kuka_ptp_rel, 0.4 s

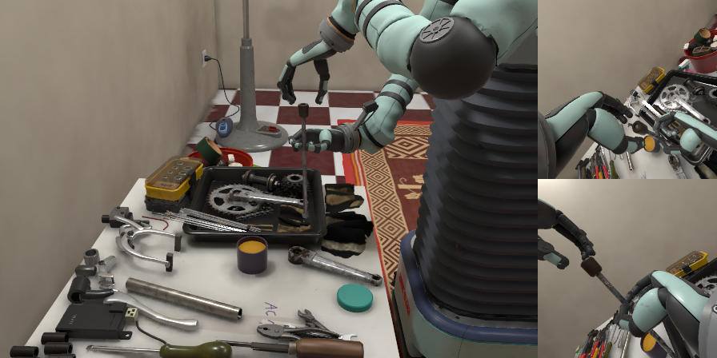R joints 33 11 -60 64 57 45 36, 489 75 583, 37 93 0, 93 -37 0, 0, tips 16 29 90, 16 44 91, 6 38 53. L joints 56 40 -57 120 52 -104 102, 483 69 685, -2 -1 -100, -99 15 2, 36, tips 13 -15 105, 18 -64 105, 3 -64 105. Torso joints 117. Camera 483 937 969, 7 -88 -46, -100 -8 0

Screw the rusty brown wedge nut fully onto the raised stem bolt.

R: PTP_REL {A1 -0.10, A2 0.10, A3 0.12, A4 0.36, A5 0.11, A6 -0.15, A7 -0.21}
R: GRIP(0.1)
L: PTP_REL {A1 -12.38, A2 -28.96, A3 17.76, A4 -11.10, A5 0.12, A6 -49.02, A7 39.16}
L: GRIP(35.7)
